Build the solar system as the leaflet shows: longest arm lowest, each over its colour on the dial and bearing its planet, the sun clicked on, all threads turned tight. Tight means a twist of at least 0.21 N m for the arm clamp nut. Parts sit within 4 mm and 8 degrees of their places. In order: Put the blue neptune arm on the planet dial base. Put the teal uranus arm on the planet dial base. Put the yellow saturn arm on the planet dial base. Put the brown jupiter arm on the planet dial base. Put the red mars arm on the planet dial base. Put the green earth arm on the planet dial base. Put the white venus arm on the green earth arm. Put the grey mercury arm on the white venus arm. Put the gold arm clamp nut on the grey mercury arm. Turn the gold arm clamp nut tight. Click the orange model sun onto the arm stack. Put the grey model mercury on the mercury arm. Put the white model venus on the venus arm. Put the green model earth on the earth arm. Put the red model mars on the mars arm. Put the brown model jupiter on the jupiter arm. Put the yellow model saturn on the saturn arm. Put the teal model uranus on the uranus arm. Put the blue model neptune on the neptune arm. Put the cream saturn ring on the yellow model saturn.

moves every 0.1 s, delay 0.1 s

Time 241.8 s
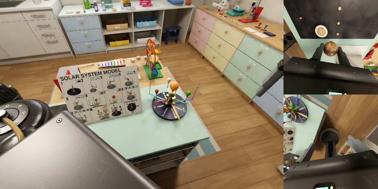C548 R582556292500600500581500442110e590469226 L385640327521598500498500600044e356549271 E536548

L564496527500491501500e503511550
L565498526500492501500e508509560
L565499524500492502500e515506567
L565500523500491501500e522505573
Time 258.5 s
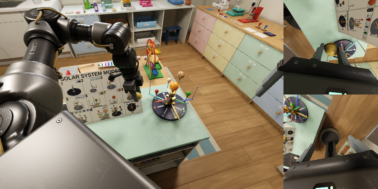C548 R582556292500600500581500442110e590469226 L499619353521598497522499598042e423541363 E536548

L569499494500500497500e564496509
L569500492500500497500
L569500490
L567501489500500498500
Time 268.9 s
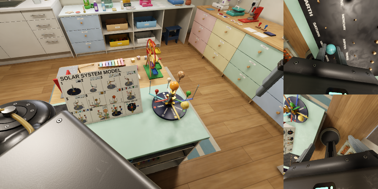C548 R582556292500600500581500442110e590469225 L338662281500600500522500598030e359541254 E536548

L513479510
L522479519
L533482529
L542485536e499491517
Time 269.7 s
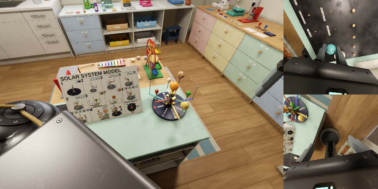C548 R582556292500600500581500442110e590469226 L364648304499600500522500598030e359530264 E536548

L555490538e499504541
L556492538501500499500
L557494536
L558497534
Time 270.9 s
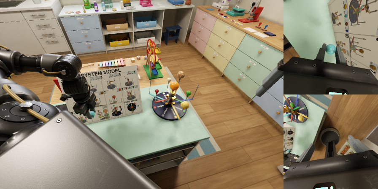C548 R582556292500600500581500442110e590469225 L437643343500600501522499598030e378555333 E536548

L540495511e537506534
L541489513e542494534
L546483515e548484535
Re501500500 L551477518e553474534
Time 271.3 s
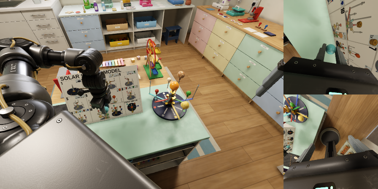C548 R582556292500600500581500442110e590469226 L455639348500600501522499598030e395559349 E536548

L554472520e556464528
L554469522e555457522
L553468525501500500500e555450515
L552472528e554452509
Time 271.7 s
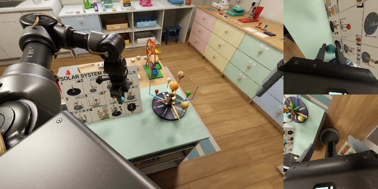C548 R582556292500600500581500442110e590469225 L477628357500600501522500598030e417545361 E536548

L550478533e550467506
L550485539e549482505
L548492545e549493504
L543498549e548500503
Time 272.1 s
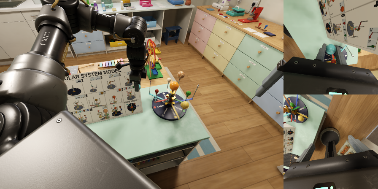C548 R582556292500600500581500442110e590469226 L498620372500600501522499598030e439530364 E536548

L536501552e546505502
L528504548e541506500
L519506539
L511507527
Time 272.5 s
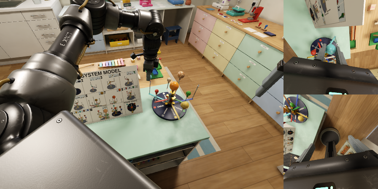C548 R582556292500600500581500442110e590469226 L512620392500600500522500598030e458531365 E536548

L505507514
L500506505501500500500
L499503501
hold
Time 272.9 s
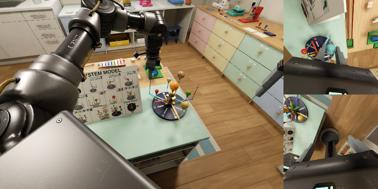C548 R582556292500600500581500442110e590469226 L514622397500600502522498598030e465534364 E536548

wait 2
L500501500
L500502499
L500503499
L500505499
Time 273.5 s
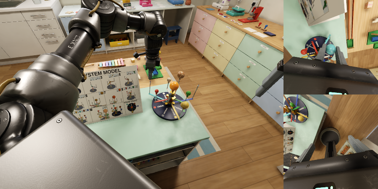C548 R582556292500600500581500442110e590469226 L514623397500600502522498598030e465534365 E536548

L500505499
L500506499
L500505499
L499505500
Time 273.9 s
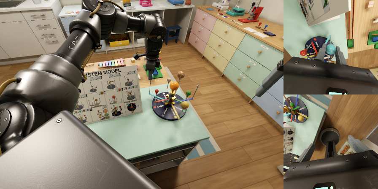C548 R582556292500600500581500442110e590469226 L514625397500600502522498598030e465535365 E536548

L499505500
L500505500
L500505500
L500505500
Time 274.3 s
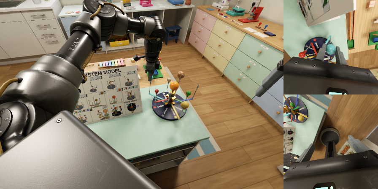C548 R582556292500600500581500442110e590469226 L514627397500600502522498598030e465537365 E536548

L500504500
L500503500
hold
hold
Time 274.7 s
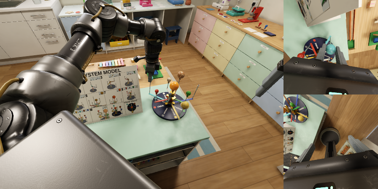C548 R582556292500600500581500442110e590469226 L514629397500600502522498598030e465538365 E536548

L500501500500500500513
hold
hold
hold
L500498499
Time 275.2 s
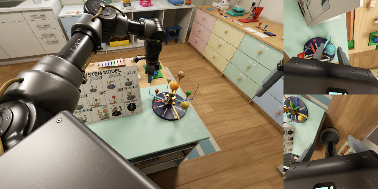C548 R582556292500600500581500442110e590469225 L514629397500600502522498598043e465538365 E536548

L500494499
L499486499
L497477497500499500500
L491469490500496500500
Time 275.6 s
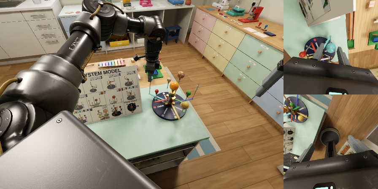C548 R582556292500600500581500442110e590469226 L513625397500600502522498598043e465536365 E536548

L482465481500493500500e471475497
L472466473500490499500e459471495
L463471464499487498500e448475493
L457481459499485497500e440485492
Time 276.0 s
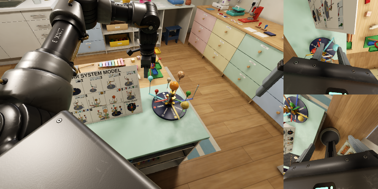C548 R582556292500600500581500442110e590469226 L505612388501600502511498599043e453527364 E536548

L454492458499485497500e437499492
L454504460499485496500e439510491
L455517464499485496500
L456528467499486496500
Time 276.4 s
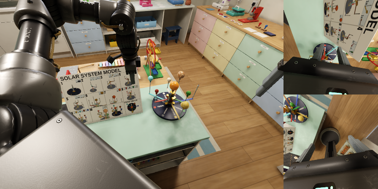C548 R582556292500600500581500442110e590469226 L487610372506600503489498599043e428525360 E536548

L455536468500486497500
L454539470500486497500
L454539473500487496500
L451536475500486496500
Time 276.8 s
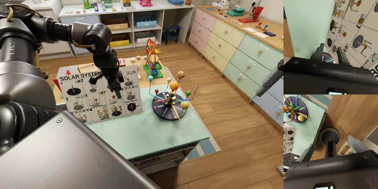C548 R582556292500600500581500442110e590469225 L468624359510599505469498595043e406537355 E536548

L447531477501485498500
L444524478501485499500
L443516480500485499500
L439510480500484499500e447523432
